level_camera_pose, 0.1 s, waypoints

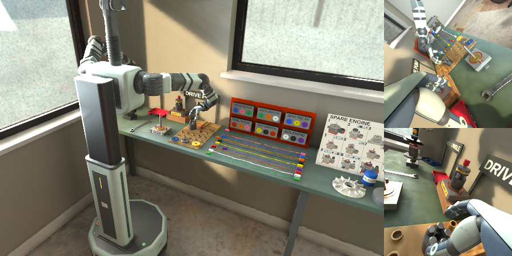R 21 764 1647, -44 88 -17, -37 0 93, 67, tips 12 0 104, 20 79 105, 6 79 105, -8 34 55. L -350 625 1807, 0 100 0, -92 0 39, 81, tips 13 10 103, 18 -89 104, 3 -89 105, -11 -90 102. Base. Camera 1638, 1 46 89, 100 -2 0
R505691662456588483463500593067t500500500i500500500m500500500r500500500 L412656702500600500408500539081t500500500i500500500m500500500r500500500 B500500500

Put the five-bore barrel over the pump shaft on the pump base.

R505692662457588483463500593067
